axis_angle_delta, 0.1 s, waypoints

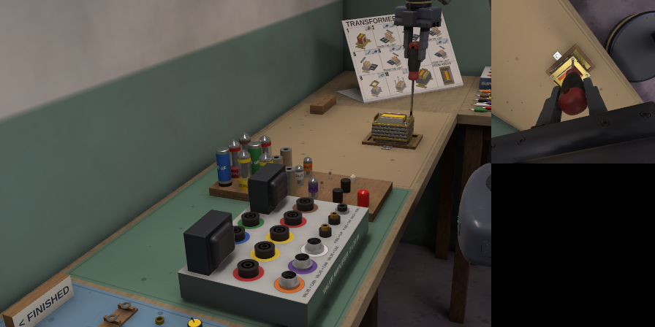R 366 -475 1035, 2 2 -100, -90 43 -1, 33. Base. Camera 98 1006 1329, 44 -82 -37, -89 -45 -7

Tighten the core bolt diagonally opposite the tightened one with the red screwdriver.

position: 0.0 0.0 -0.2; rotation: 0.00 0.00 -1.00 40.7; gripper: 2.3
base: 0.0 0.1 0.0
